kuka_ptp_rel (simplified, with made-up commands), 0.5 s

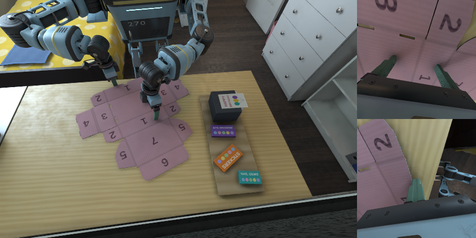R joints 126 52 -98 127 87 -84 -31, 417 -210 23, -1 0 -100, -96 -27 1, 0. L joints 112 0 -77 60 75 -87 -15, 604 -49 16, 4 -14 -99, 96 29 0, 100. Torso joints 290. Base. Camera 1057 -25 653, -50 12 -86, 21 98 2

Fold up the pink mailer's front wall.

R: PTP_REL {A1 2.82, A2 -1.85, A3 3.07, A4 -3.40, A5 4.76, A6 -3.21, A7 -1.80}
L: PTP_REL {A1 -0.01, A2 -0.01, A3 0.00, A4 -0.07, A5 0.01, A6 0.02, A7 -0.06}
L: GRIP(100.4)
